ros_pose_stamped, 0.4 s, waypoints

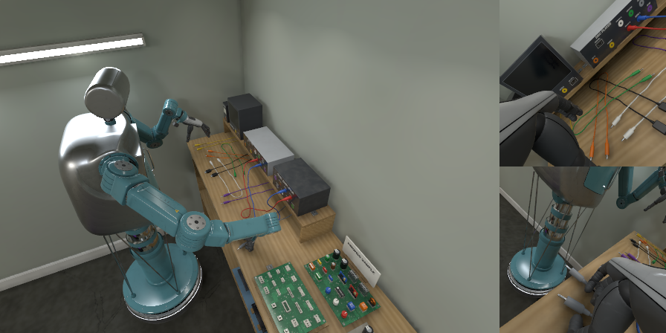R 414 -386 819, -20 -6 -98, -27 96 0, 24, tips 16 20 107, 16 75 108, 7 43 74. L 415 240 986, 0 0 -100, -100 0 0, 96, tips 15 12 123, 21 -106 124, 4 -106 125. Base. Camera 219 -1002 1743, 29 73 -62, 92 -40 -4
right_pose: {position: {x: 0.4137, y: -0.3863, z: 0.8193}, orientation: {x: 0.133, y: -0.985, z: 0.014, w: 0.105}}
right_gripper: {position: 0.0243}
right_thumb: {thumb_x: 0.0162, thumb_y: 0.0197, thumb_z: 0.1067}
right_index: {index_x: 0.0163, index_y: 0.0749, index_z: 0.1076}
right_middle: {middle_x: 0.0067, middle_y: 0.0431, middle_z: 0.0740}
left_pose: {position: {x: 0.4152, y: 0.2399, z: 0.9859}, orientation: {x: 0.707, y: -0.707, z: 0.000, w: 0.000}}
left_gripper: {position: 0.0960}
left_thumb: {thumb_x: 0.0151, thumb_y: 0.0120, thumb_z: 0.1231}
left_index: {index_x: 0.0212, index_y: -0.1057, index_z: 0.1242}
left_middle: {middle_x: 0.0041, middle_y: -0.1062, middle_z: 0.1253}
base: {forward: 0.0000, left: 0.0000, turn_left: 0.000}

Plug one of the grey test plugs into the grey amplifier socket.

right_pose: {position: {x: 0.4136, y: -0.3884, z: 0.8183}, orientation: {x: 0.142, y: -0.984, z: 0.015, w: 0.106}}
right_gripper: {position: 0.0220}
right_thumb: {thumb_x: 0.0162, thumb_y: 0.0217, thumb_z: 0.1067}
right_index: {index_x: 0.0163, index_y: 0.0707, index_z: 0.1076}
right_middle: {middle_x: 0.0066, middle_y: 0.0431, middle_z: 0.0741}
left_pose: {position: {x: 0.4154, y: 0.2398, z: 0.9862}, orientation: {x: 0.707, y: -0.707, z: 0.000, w: 0.000}}
base: {forward: -0.0001, left: 0.0000, turn_left: 0.000}
